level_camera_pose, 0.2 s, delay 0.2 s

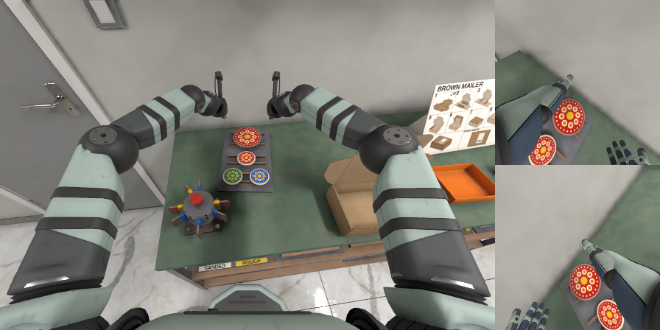R 34 440 617, -79 35 50, 59 62 51, 25, tips 47 87 62, 22 120 82, 4 129 85, -15 122 82. L -33 443 622, 81 35 47, 57 -62 -54, 25, tips 47 -87 63, 22 -121 81, 3 -129 85, -15 -122 82. Base. Head 0 52. Camera 1470, 0 79 61, 100 0 0
R508610404421535550559562551025t500500500i500500500m500500500r500500500 L492611405581535547557438446025t500500500i500500500m500500500r500500500 B500500500 E500500

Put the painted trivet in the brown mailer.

R509619404i500499501m500499501r500500499 L492619405581535547557438446025i501500500r500499500 E500499
